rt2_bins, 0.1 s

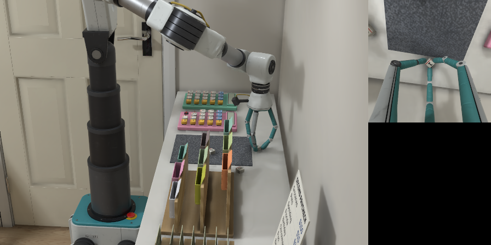R 567 -172 14, 0 0 -100, 35 94 0, 22, tips 0 -16 200, 15 9 200, -16 10 200. Base. Camera 465 -1842 853, -8 91 -41, 100 9 0

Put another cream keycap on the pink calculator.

0 128 128 128 128 128 128 244 128 128 128 128 128 128 128 128 128 128 128 128
